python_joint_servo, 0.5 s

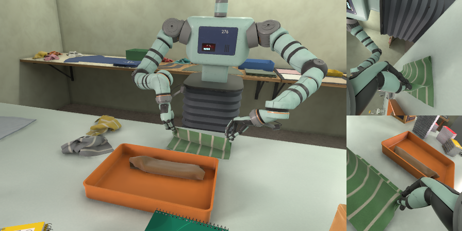R joints 31 30 -32 100 68 -98 78, 455 -122 72, -34 25 -91, 94 4 -34, 0, tips 15 38 104, 19 43 106, 5 28 99. L joints 54 47 -68 76 146 -68 -109, 461 113 72, 25 -43 -87, 68 72 -15, 0, tips 9 -41 103, 17 -31 101, 2 -43 107. Torso joints 288. Base. Camera 1283 77 470, -90 -22 -37, -25 97 3
right.servo_j([0.541, 0.526, -0.560, 1.742, 1.186, -1.715, 1.360])
right.gripper.move(0.000)
right.move_thumb(0.015, 0.038, 0.104)
right.move_index(0.019, 0.043, 0.106)
right.move_middle(0.005, 0.028, 0.099)
left.servo_j([0.938, 0.813, -1.181, 1.333, 2.549, -1.194, -1.902])
left.gripper.move(0.000)
left.move_thumb(0.009, -0.041, 0.103)
left.move_index(0.017, -0.031, 0.101)
left.move_middle(0.002, -0.043, 0.107)
torso.move(0.288)
base.move(0.000, 0.000, 0.000)

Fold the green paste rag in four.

right.servo_j([0.541, 0.473, -0.570, 1.570, 1.072, -1.568, 1.286])
right.move_thumb(0.019, 0.074, 0.079)
right.move_index(0.013, 0.014, 0.088)
right.move_middle(0.005, 0.026, 0.097)
left.servo_j([0.866, 0.659, -1.064, 1.079, 2.521, -1.272, -1.935])
left.move_thumb(0.018, -0.069, 0.086)
left.move_index(0.014, -0.018, 0.092)
left.move_middle(0.004, -0.028, 0.099)
base.move(0.000, 0.000, 0.001)
